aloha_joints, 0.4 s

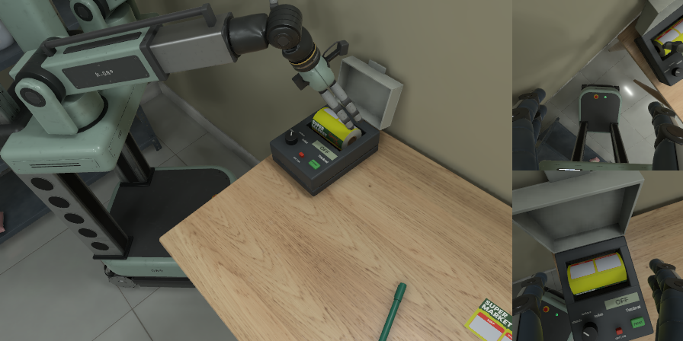R joints 5 99 137 12 -79 55, 685 -179 157, 36 17 -92, 48 -88 2, 126, tips 0 -75 146, 12 74 147, -12 74 147. L joints -13 116 155 0 -115 103, 556 53 296, 1 0 -100, 0 -100 0, 126, tips 0 75 145, 12 -74 147, -12 -74 147. Torso joints 582. Camera 677 -891 801, -18 62 -76, 98 9 -16
[-0.228, 2.020, 0.155, -0.001, -2.013, 1.798, 1.00, 0.000, 0.075, 0.145, 0.012, -0.074, 0.147, -0.012, -0.074, 0.147, 0.093, 1.734, 0.137, 0.212, -1.384, 0.968, 1.00, 0.000, -0.075, 0.146, 0.012, 0.074, 0.147, -0.012, 0.074, 0.147, 0.582]

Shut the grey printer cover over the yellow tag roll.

[-0.228, 2.020, 0.155, -0.001, -2.013, 1.798, 1.00, 0.000, 0.075, 0.145, 0.012, -0.074, 0.147, -0.012, -0.074, 0.147, 0.002, 1.796, 0.111, 0.049, -1.202, 1.482, 1.00, 0.000, -0.075, 0.146, 0.012, 0.074, 0.147, -0.012, 0.073, 0.147, 0.582]
